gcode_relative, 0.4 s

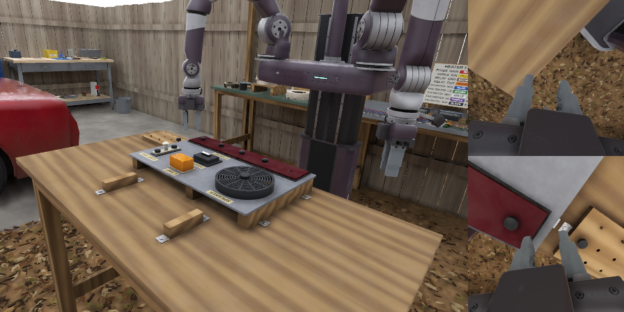R 316 -358 100, 0 1 -100, 68 -74 -1, 36. L 247 345 132, 0 0 -100, -85 -53 0, 35. Base. Camera 1048 529 413, -70 -63 -35, -68 73 5

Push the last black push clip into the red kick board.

T1 G91 G1 X1.8 Y-68.9 Z-23.1 A-0.2 B-0.1 C2.3 S35.5
T2 G91 G1 X-0.4 Y-0.4 Z0.2
